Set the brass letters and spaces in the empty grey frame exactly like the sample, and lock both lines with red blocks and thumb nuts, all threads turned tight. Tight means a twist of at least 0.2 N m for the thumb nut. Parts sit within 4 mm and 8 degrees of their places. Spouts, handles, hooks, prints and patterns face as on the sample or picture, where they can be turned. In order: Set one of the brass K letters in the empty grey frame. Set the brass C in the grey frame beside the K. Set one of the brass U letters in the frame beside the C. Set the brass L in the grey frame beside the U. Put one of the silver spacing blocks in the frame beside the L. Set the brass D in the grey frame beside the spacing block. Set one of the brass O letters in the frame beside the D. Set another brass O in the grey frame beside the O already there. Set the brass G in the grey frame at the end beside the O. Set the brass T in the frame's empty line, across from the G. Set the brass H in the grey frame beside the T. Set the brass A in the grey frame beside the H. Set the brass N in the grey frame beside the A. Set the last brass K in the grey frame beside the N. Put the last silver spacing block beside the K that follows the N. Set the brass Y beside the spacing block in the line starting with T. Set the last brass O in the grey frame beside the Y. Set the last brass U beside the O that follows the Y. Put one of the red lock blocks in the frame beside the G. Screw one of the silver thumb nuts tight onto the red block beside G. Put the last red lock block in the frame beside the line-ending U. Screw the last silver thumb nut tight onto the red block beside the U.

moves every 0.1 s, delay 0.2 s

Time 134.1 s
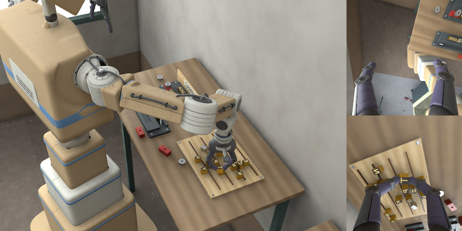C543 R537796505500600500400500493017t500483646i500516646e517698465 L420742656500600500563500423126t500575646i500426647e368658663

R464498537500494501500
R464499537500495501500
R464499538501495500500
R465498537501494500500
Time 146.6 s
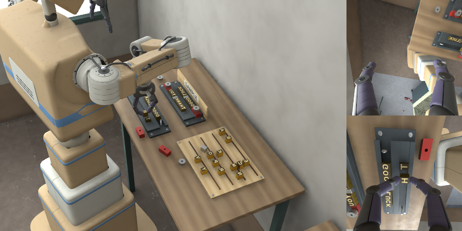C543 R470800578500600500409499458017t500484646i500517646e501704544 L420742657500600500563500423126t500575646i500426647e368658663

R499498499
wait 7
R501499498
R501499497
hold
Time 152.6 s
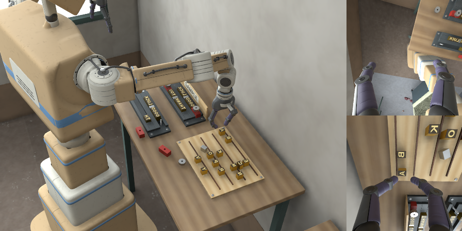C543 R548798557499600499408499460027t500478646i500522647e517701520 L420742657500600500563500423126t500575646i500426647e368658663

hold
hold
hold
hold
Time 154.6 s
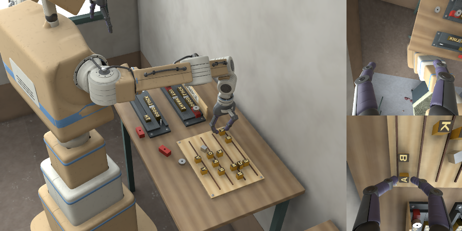C543 R547804557500600499408499460027t500478646i500522647e516705521 L420742657500600500563500423126t500575646i500426647e368658663

Rt500505500i500494500
hold
Rt500502499i500497499
Rt500506498i500491497
Rt500511496i500484494
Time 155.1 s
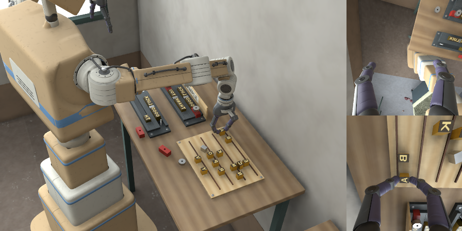C543 R547804557500600500408500460020t500481646i500518647e516705521 L420742657500600500563500423126t500575646i500426647e368658663

Rt500514495i500480492
R498494499
R496486499t500513495
R489479502t500512495
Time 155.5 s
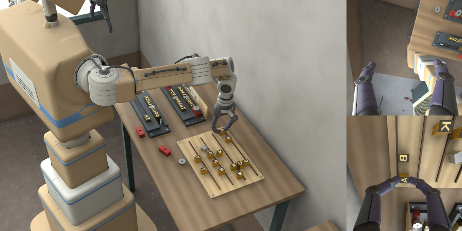C543 R547804557500600500408500460017t500483645i500516646e516705521 L420742657500600500563500423126t500575646i500426647e368658663

R479474506i500482493
R468477508t500511496i500483493
R459484511
R453491514
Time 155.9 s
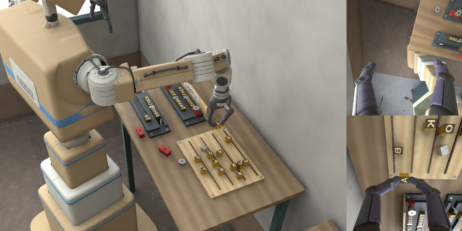C543 R539795560500600500408500460017t500483645i500516646e518697517 L420742656500600500563500423126t500575646i500426647e368658663

R452495515500499500500i500484494
R451498515
R450499515
R452499514500500501500
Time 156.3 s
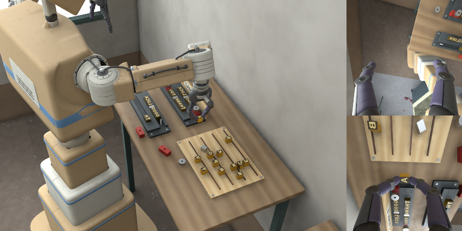C543 R519793566501600500409501459017t500483646i500516646e517696519 L420742657500600500563500423126t500575646i500426647e368658663

R451498515t500510496
R451498515i500485494
R451499515
R452499514
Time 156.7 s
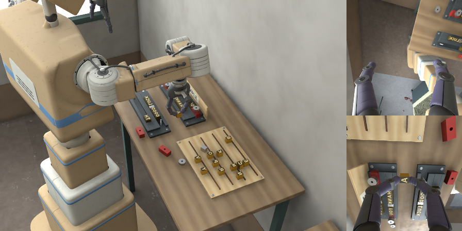C543 R499793572501600500409500460017t500483646i500517646e513698528 L420742657500600500563500423126t500575646i500426647e368658663

R452499515500499501500e480500530
R454500514e477496532
R458502512
R467508509
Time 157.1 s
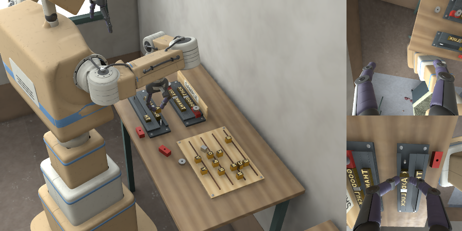C543 R478793579500600500409500459017t500483646i500517646e505699540 L420742657500600500563500423126t500575646i500426647e368658663

R480514505
R491515501
R498510499
R500505499
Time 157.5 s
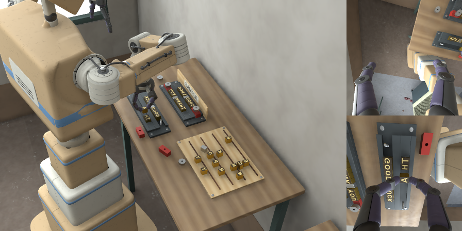C543 R468798582500600499409500459017t500483646i500517646e499703546 L420742657500600500563500423126t500575646i500426647e368658663

R500501499
hold
hold
hold
hold
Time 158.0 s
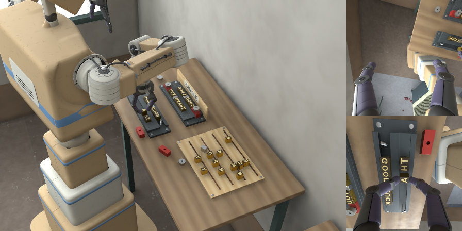C543 R468800582500600500409499459017t500483646i500517646e498704546 L420742657500600500563500423126t500575646i500426647e368658663

hold
R501499498
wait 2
R500498499
hold
R500499499
R500500497
R501502496500499499500
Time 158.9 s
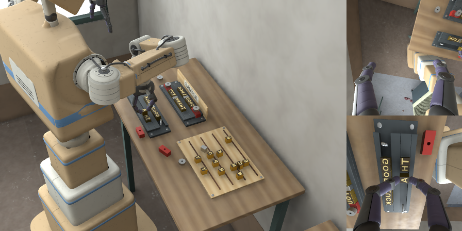C543 R469800582500600500409499459017t500483646i500517646e499704546 L420742657500600500563500423126t500575646i500426647e368658663

R501503496
R500503497
R500502498
hold
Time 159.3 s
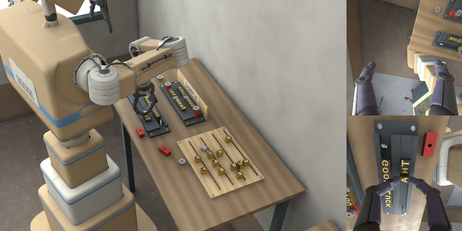C543 R469802581500600500409500458017t500483646i500517646e499705546 L420742657500600500563500423126t500575646i500426647e368658663

hold
hold
R500501497
R500503497
R500503497
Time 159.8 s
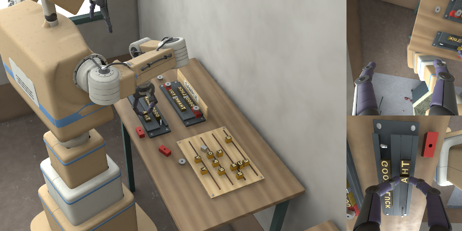C543 R469802581500600500409500458017t500483646i500517646e499706546 L420742657500600500563500423126t500575646i500426647e368658663

R500501498
R500500498
hold
hold
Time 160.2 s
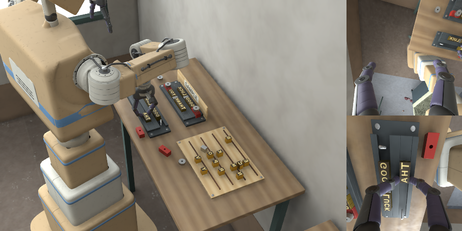C543 R469804580500600500409500458017t500483646i500516646e499707546 L420742657500600500563500423126t500575646i500426647e368658663

Rt500505498i500492497
Rt500501500i500499500
Rt500498500i500502500
Rt500496500i500504500
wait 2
R500499499i500502500
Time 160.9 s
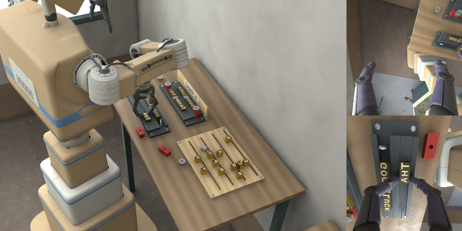C543 R469804580500600500409500458024t500479646i500519646e499707546 L420742657500600500563500423126t500575646i500426647e368658663

Rt500499500
Ri500502500
R500498499t500499500
R500493498
R501486497
R509485490
R520488479
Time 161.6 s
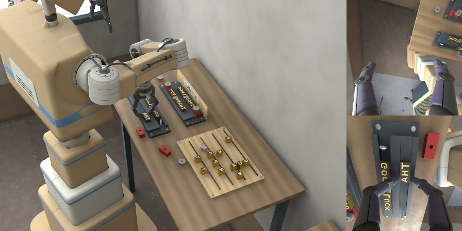C543 R469802580500600500409500458027t500478646i500522646e500705545 L420742657500600500563500423126t500575646i500426647e368658663

R531492471
R537495466500500501500
R540496462i500500501
R539497462e523491457
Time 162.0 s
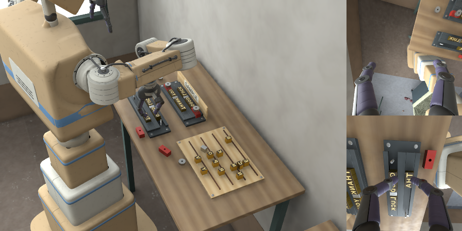C543 R479798572500600500409500458027t500478646i500522646e510701533 L420742657500600500563500423126t500575646i500426647e368658663

R539499462e519491456
R540499462
R540499463
R540499462
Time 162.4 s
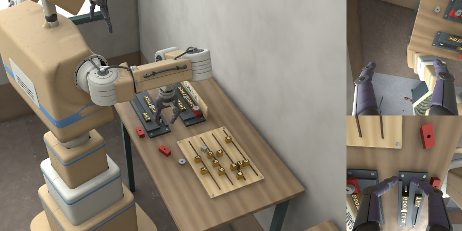C543 R497797556500600500409500458027t500478646i500522647e519698513 L420742657500600500563500423126t500575646i500426647e368658663

R539499463
R539499463
R540499463
R540499462500501499500
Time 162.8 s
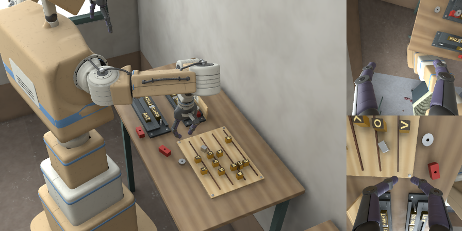C543 R514797540499600500409499458027t500478646i500522647e522697494 L420742656500600500563500423126t500575646i500426647e368658663

R538499463
R538498464
R539498463
R539499464
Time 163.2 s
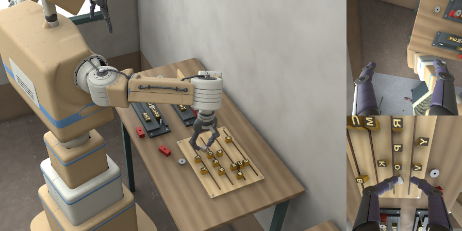C543 R532797525500600500409500459027t500478646i500522647e521697480 L420742656500600500563500423126t500575646i500426647e368658663

R537500466
R535501467
R530501472
R524501477e501509503
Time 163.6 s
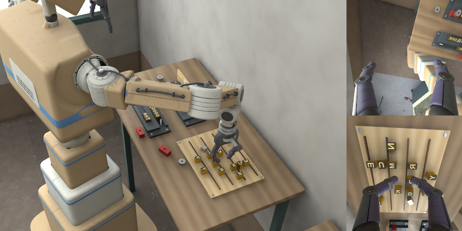C543 R549798510499600500409500459027t500478646i500522647e520698475 L420742656500600500563500423126t500575646i500426647e368658663

R516502484
R509503490
R503501496
hold
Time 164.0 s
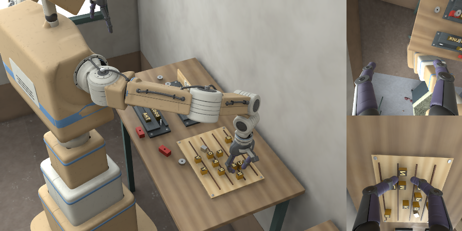C543 R559799501500600500409500459027t500478646i500522647e520700476 L420742656500600500563500423126t500575646i500426647e368658663

hold
hold
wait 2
R498498502
R497498502
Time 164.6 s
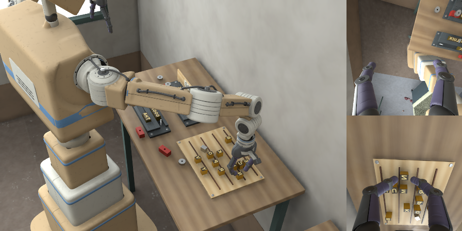C543 R560800500500600500409500459027t500478646i500522647e520700476 L420742656500600500563500423126t500575646i500426647e368658663

hold
hold
R499505500
R499510500
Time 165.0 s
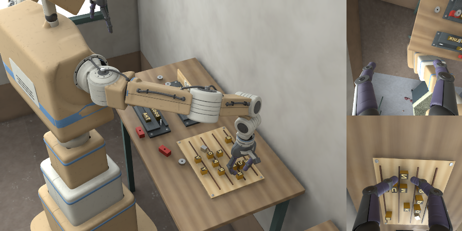C543 R559800501500600500409500459027t500478646i500522647e520700476 L420742656500600500563500423126t500575646i500426647e368658663

R499509500
R499506499
R499502500
hold
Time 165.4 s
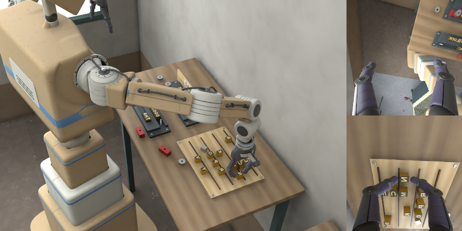C543 R560804501500600500409500459027t500478646i500522647e520703477 L420742656500600500563500423126t500575646i500426647e368658663

hold
hold
Rt500504501i500494500
hold
Rt500504500
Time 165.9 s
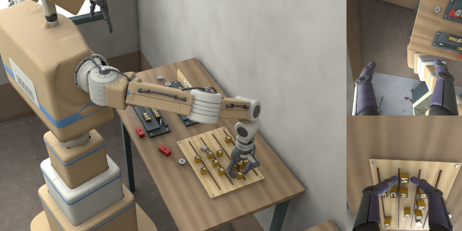C543 R560804501500600500409500459025t500479646i500521647e520703477 L420742656500600500563500423126t500575646i500426647e368658663

Rt500503499i500494498
Rt500506497i500489496
Rt500507497i500488495
R498497500t500507497
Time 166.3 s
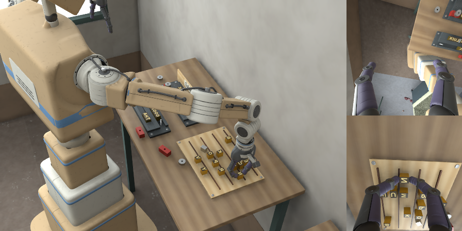C543 R560804501500600500409500459018t500482646i500517647e520703477 L420742656500600500563500423126t500575646i500426647e368658663

R497489501t500510496i500485494
R495480503t500512496i500483493
R486476512t500513495i500482492
R476476521i500481492
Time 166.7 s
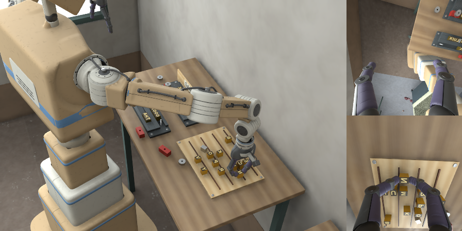C543 R559801502500600500409500459017t500483645i500516646e520701476 L420742656500600500563500423126t500575646i500426647e368658663

R467481529t500512496
R462487534i500482493
R460491538
R460495537t500511496i500483494e505497519
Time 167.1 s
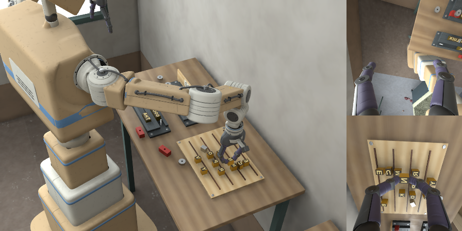C543 R546793513501600500409501459017t500483646i500516646e519697474 L420742656500600500563500423126t500575646i500426647e368658663

R459498537t500510496i500484494e506499524
R458499537t500509497i500486495e506502528
R458499537t500508497i500487495e505503532
R460498536t500507497i500488495e504501536
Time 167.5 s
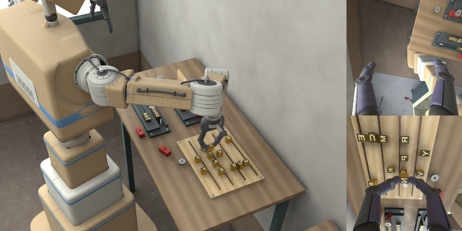C543 R529793529501600500409501459017t500483646i500516647e521697483 L420742656500600500563500423126t500575646i500426647e368658663

R460498537i500489496
R460498537
R459499536i500488496
R459498537t500509497i500487495
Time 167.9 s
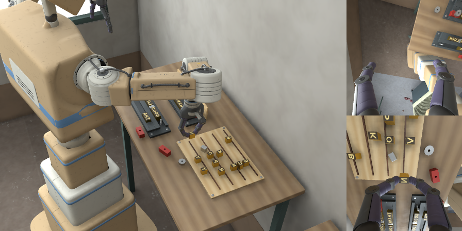C543 R512792545501600500409500459017t500482646i500516646e522698499 L420742656500600500563500423126t500575646i500426647e368658663

R459498537
R459499537e485499551
R461499536e481494550
R461498535e478496546
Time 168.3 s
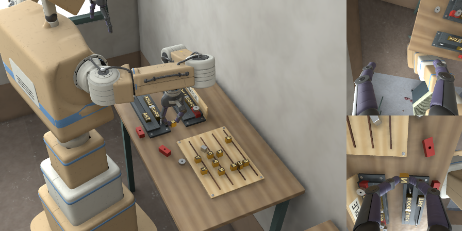C543 R494792561500600500409500459017t500483646i500516647e517699520 L420742657500600500563500423126t500575646i500426647e368658663

R461499535e475502543
R461500535e472504541
R463502533
R467504529
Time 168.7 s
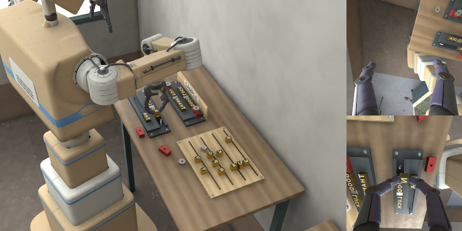C543 R477793576500600500409500459017t500483646i500516647e506699539 L420742657500600500563500423126t500575646i500426647e368658663

R479509519
R489515509
R495514503
R499508500
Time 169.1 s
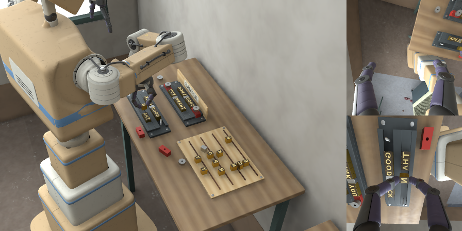C543 R467797585500600499409500459017t500483646i500516647e496703549 L420742657500600500563500423126t500575646i500426647e368658663

R500503499
hold
hold
hold
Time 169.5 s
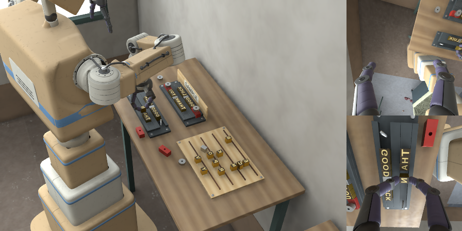C543 R467800586500600500409500459017t500483646i500516647e495705549 L420742657500600500563500423126t500575646i500426647e368658663

hold
hold
R501499497
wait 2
R500498498
hold
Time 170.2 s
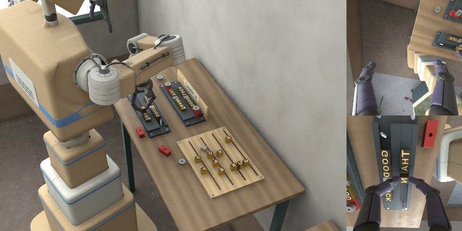C543 R467800585500600500409500459017t500483646i500516647e496705549 L420742657500600500563500423126t500575646i500426647e368658663

hold
R500500497
R500502496
R500504496
R500504497
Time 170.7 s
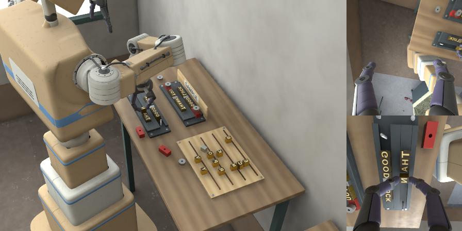C543 R467801585500600500409500459017t500483646i500516647e496705548 L420742657500600500563500423126t500575646i500426647e368658663

hold
R500500499
R500499499
hold
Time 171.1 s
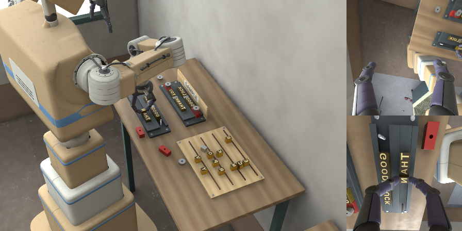C543 R467802584500600500409500459017t500483646i500516647e496706548 L420742657500600500563500423126t500575646i500426647e368658663

hold
R500500498
R501502497
R501503497
R500502497
R500501498
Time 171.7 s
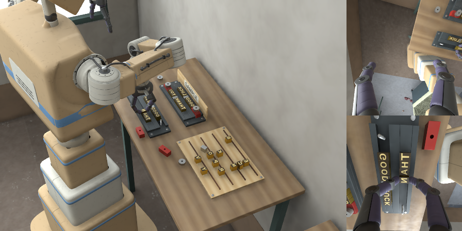C543 R467803584500600500409500459017t500483646i500516647e496707548 L420742657500600500563500423126t500575646i500426647e368658663

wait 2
Rt500505498i500492497
Rt500501500i500499500
Rt500498500i500502500
Rt500496500i500504500
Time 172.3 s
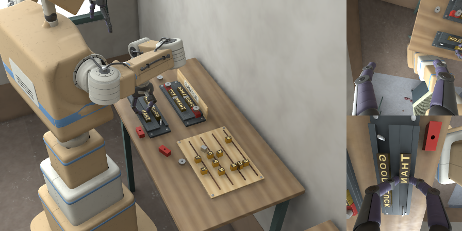C543 R468804584500600500409500459018t500482646i500516646e496707548 L420742657500600500563500423126t500575646i500426647e368658663

Rt500496500
Ri500503500
hold
Rt500498500i500503500
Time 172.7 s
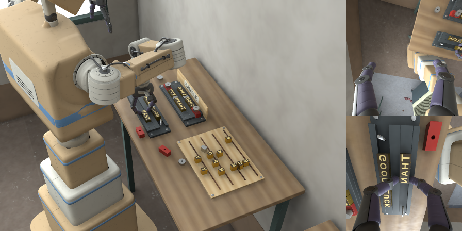C543 R468804584500600500409500459024t500479645i500520646e496707548 L420742657500600500563500423126t500575646i500426647e368658663

R499499498i500503501
R499498498t500498501
R500495498t500498501
R502488497t500501500
R507484493
R519486484t500501500
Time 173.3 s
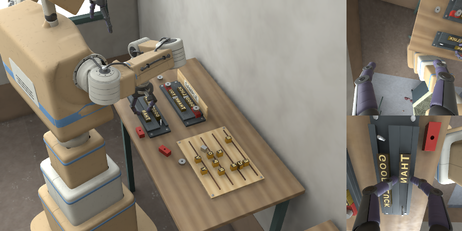C543 R468803584500600500409500459029t500477646i500522647e497706547 L420742657500600500563500423126t500575646i500426647e368658663

R530490475500499500500
R538494470
R540497468
R542498467
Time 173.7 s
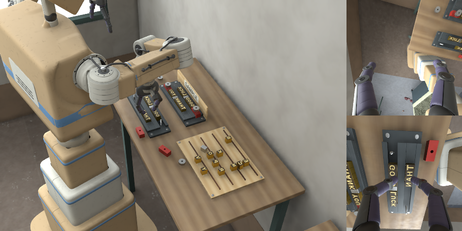C543 R477798577500600500409500458028t500478646i500522647e507702537 L420742657500600500563500423126t500575646i500426647e368658663

R542498467e521492461
R541499467e517491462
R541499466
R542499466
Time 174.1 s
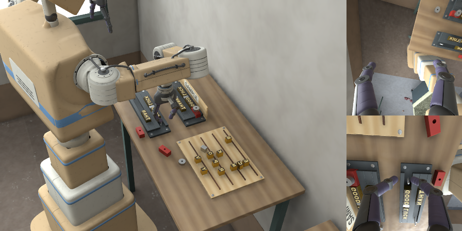C543 R496797563500600500409500458028t500478646i500522647e517699520 L420742657500600500563500423126t500575646i500426647e368658663

R541500467
R541499467
R542498467
R541498468500499500500
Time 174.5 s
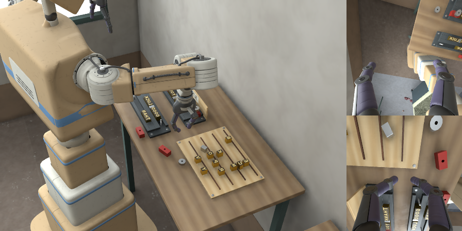C543 R514797549500600500409500458028t500478646i500522647e521698503 L420742656500600500563500423126t500575646i500426647e368658663

R540499468
R538501471
R533502474
R526502479
